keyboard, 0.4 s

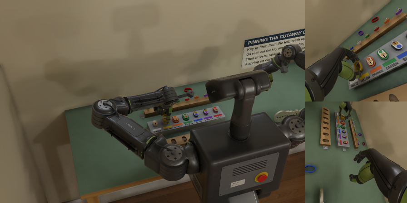R 451 1044 1383, 0 100 0, -95 0 32, 50, tips 15 14 124, 24 79 125, 6 79 125, -10 40 66, -22 39 59. L 19 1131 1297, 1 100 -1, 28 -2 -96, 35, tips 16 -22 124, 24 -71 126, 6 -73 125, -10 -43 56, -22 -42 51. Base. Camera 1998, -2 63 78, 100 4 0

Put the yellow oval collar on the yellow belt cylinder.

L> a1 s1 x15
